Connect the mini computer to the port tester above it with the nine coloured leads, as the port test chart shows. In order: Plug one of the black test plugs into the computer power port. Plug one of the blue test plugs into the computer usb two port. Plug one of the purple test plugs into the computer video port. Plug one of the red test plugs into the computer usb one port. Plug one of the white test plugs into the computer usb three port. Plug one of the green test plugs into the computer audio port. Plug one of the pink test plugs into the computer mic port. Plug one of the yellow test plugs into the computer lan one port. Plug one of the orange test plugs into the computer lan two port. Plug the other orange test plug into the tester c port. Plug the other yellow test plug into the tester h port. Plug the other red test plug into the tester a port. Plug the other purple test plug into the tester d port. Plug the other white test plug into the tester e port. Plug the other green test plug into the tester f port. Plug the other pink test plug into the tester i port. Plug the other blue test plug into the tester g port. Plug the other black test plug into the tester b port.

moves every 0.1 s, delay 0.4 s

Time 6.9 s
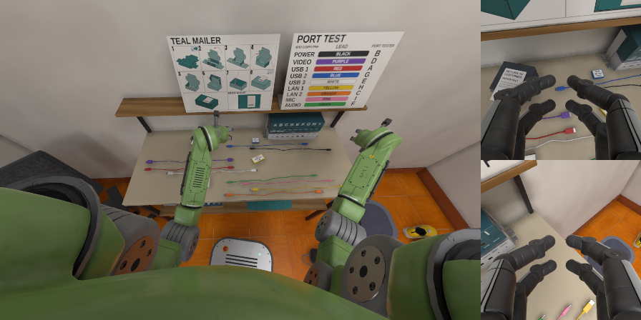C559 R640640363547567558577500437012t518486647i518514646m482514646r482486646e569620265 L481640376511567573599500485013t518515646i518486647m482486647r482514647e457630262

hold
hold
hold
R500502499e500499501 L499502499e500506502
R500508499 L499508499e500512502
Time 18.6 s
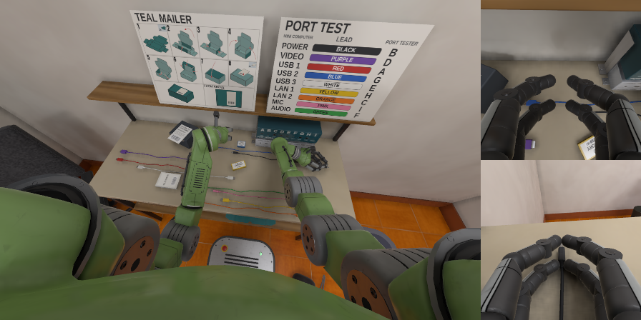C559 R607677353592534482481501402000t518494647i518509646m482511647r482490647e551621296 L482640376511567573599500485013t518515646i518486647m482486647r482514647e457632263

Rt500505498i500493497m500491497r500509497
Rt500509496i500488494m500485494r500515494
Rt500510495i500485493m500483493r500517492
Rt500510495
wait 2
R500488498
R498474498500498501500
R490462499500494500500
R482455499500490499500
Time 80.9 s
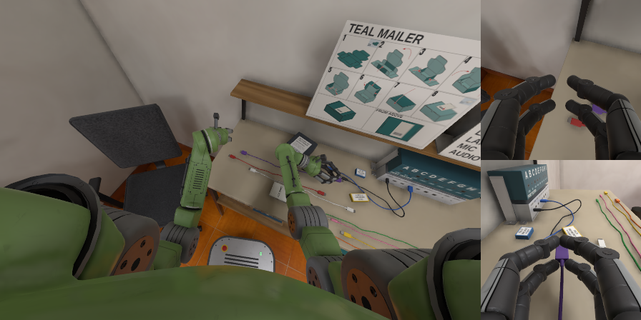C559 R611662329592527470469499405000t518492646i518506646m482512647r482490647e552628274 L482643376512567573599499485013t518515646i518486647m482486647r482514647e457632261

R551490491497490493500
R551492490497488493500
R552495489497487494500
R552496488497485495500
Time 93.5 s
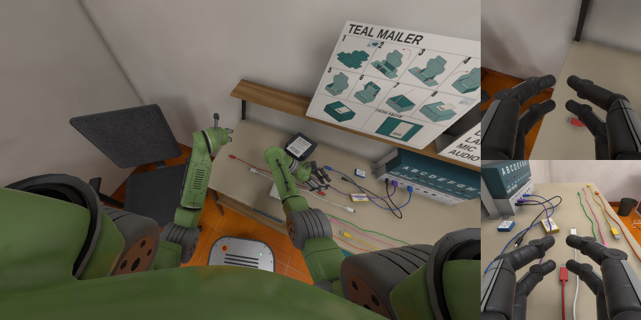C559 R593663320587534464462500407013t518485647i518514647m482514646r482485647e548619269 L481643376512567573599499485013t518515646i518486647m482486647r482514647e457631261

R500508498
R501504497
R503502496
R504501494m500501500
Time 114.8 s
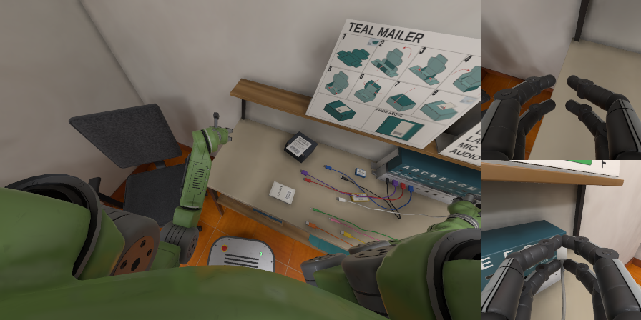C559 R716642294587512548549493413000t518497646i518506646m482510648r482492648e587619248 L481642376512567573599499485013t518515646i518486647m482486647r482514647e456629261

R478519501496481507500
R478519501497482507500
R480518502497484506500
R484520504497486505500
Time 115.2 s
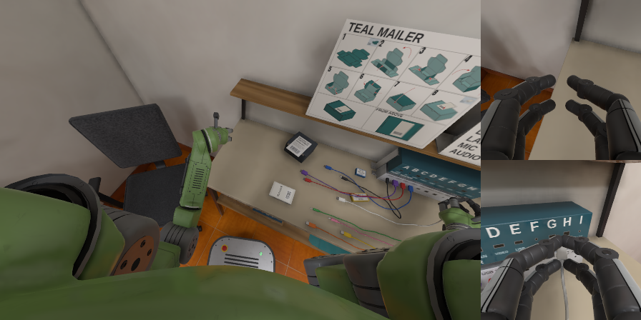C559 R708650295569522568571495430000t518497646i518506646m482510648r482492648e589618244 L481642376512567573599499485013t518515646i518486647m482486647r482514647e456629261

R489522506498489504500
R495522507499494502500
R500519508499497501500
R500510505
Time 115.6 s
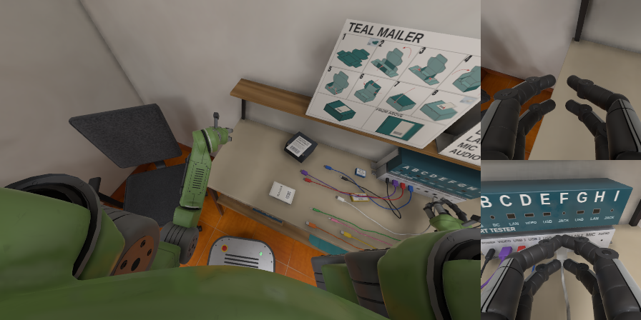C559 R699659296549531582586499449000t518497646i518506646m482510648r482492648e594617242 L481642376512567573599499485013t518515646i518486647m482486647r482514647e456629261

R499502501
hold
hold
hold
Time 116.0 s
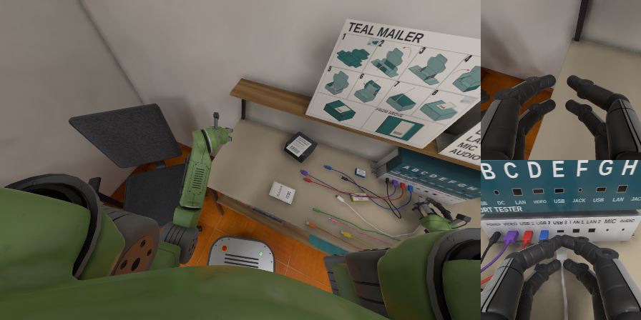C559 R697668300540534585590500457000t518497646i518506646m482510648r482492648e601617242 L481642376512567573599499485013t518515646i518486647m482486647r482514647e456629261

hold
R503499508
R505498516
R506498517
R505499513
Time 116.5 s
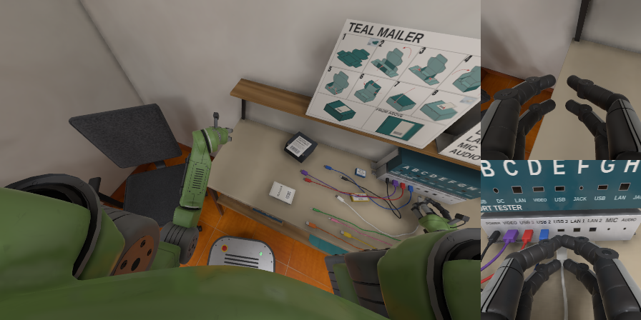C559 R697668300540534585590500457000t518497646i518506646m482510648r482492648e601617242 L481642376512567573599499485013t518515646i518486647m482486647r482514647e456629261

R503498509
R501498506
R501498503
R501499501
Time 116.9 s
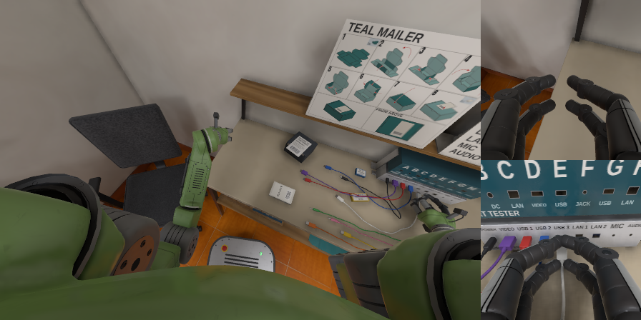C559 R700669305540534585590500457000t518497646i518506646m482510648r482492648e604616245 L481642376512567573599499485013t518515646i518486647m482486647r482514647e456629261

R502499500
R503498499
R502498500
R501498502
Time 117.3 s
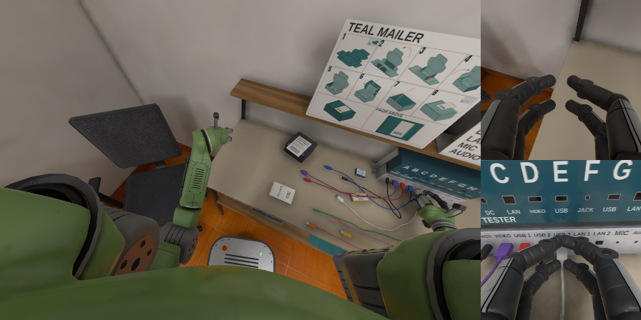C559 R701668309540534585590500457000t518497646i518506646m482510648r482492648e606615246 L481642376512567573599499485013t518515646i518486647m482486647r482514647e456629261

R501498505
R502498507
R504497509
R504497510
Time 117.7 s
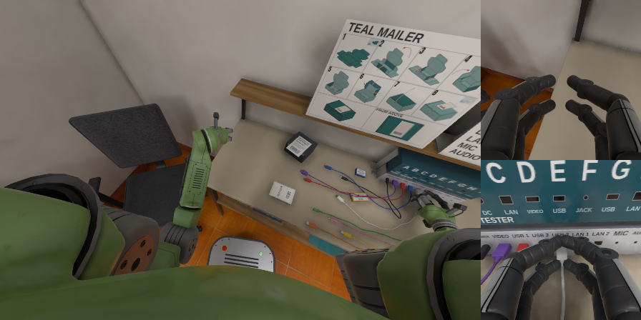C559 R702669309540534585590501457000t518497646i518506646m482510648r482492648e607615247 L481642376512567573599499485013t518515646i518486647m482486647r482514647e456629261

R504497510
R502498506
R501498503
R500499500
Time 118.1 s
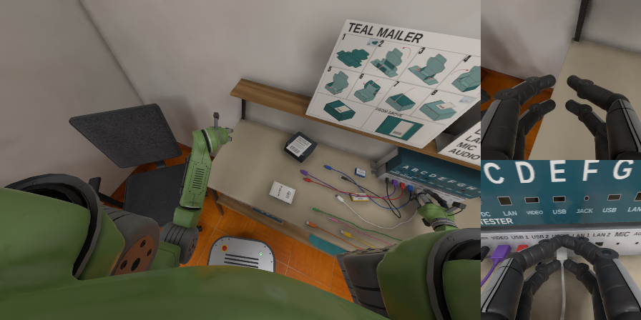C558 R703669311540535585590501457000t518497646i518506646m482511648r482492647e608614248 L481642376512567573599499485013t518515646i518486647m482486647r482514647e457629262

R499499500
hold
hold
hold
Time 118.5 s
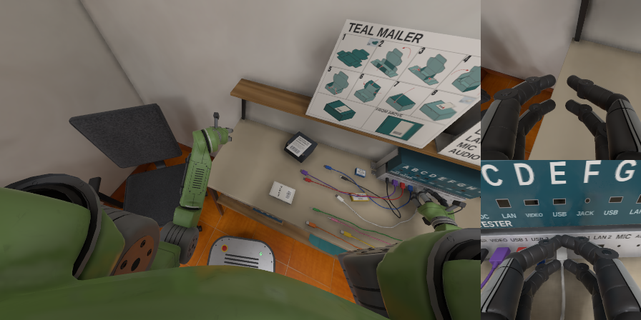C558 R703668311540535585590501457000t518497646i518506646m482510648r482492648e609614248 L481642376512567573599499485013t518515646i518486647m482486647r482514647e457629262

R499499499500500500500
hold
hold
hold
Rt500527482i500461471m500457469r500542469
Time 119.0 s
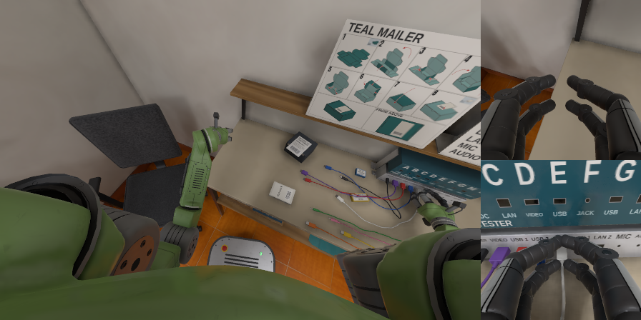C558 R703668311540534585590501457000t518497646i518506646m482510648r482492648e608614248 L481642376512567573599499485013t518515646i518486647m482486647r482514647e456629261

Rt500515490i500474484m500470482r500528482
Rt500498498i500496496m500492495r500506495
Rt500489501i500508500m500504499r500494499
Rm500505499r500493499
Rm500506500r500493500
Ri500504501m500503500r500493500
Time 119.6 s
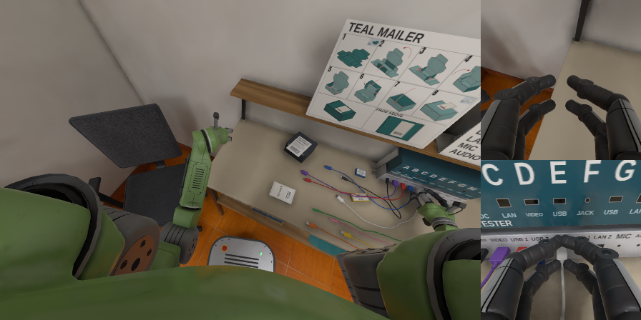C559 R702668310540534585590501457000t518497646i518506646m482510648r482492648e608614247 L481642376512567573599499485013t518515646i518486647m482486647r482514647e456629261

Rt500499500
hold
Rr500497501
R498497499
